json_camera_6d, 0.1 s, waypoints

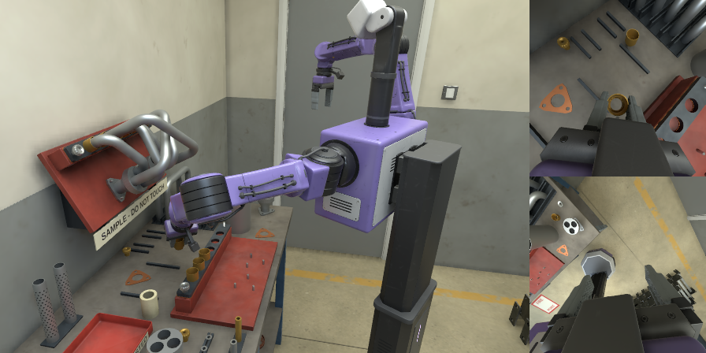R 245 -307 1515, -2 93 36, 66 -26 71, 94. L -287 215 1172, -27 57 78, 90 -14 42, 34. Base. Camera 1523, 2 -93 -36
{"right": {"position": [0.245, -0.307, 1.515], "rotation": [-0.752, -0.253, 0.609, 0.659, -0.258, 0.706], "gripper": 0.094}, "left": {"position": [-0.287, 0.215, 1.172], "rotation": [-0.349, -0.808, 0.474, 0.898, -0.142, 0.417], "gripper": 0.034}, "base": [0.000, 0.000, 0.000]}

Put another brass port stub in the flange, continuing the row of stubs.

{"right": {"position": [0.245, -0.307, 1.515], "rotation": [-0.752, -0.253, 0.609, 0.659, -0.259, 0.706], "gripper": 0.094}, "left": {"position": [-0.205, 0.203, 1.155], "rotation": [-0.265, -0.819, 0.509, 0.939, -0.099, 0.330], "gripper": 0.024}, "base": [0.000, 0.000, 0.000]}
